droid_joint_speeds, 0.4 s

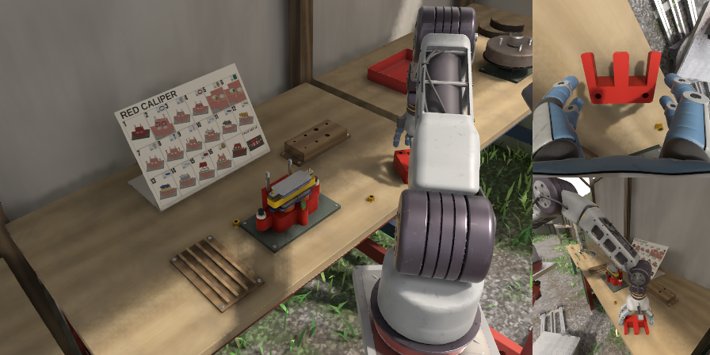R joints 102 66 69 0 46 159, 46 -684 883, 0 0 -100, -15 99 0, 122, tips 18 -69 146, 18 69 146, -18 69 147, -18 -69 147. Torso joints 548. Base. Camera 420 529 1752, 4 -79 -61, -100 -1 -5

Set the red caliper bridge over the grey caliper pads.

[0.00, 0.06, -0.01, 0.00, -0.04, 0.02, 0.05, 0.000, 0.006, 0.000, 0.000, -0.003, 0.000, 0.000, 0.000, 0.000, 0.000, 0.004, 0.000, 0.000, 0.000, 0.000, 0.000]
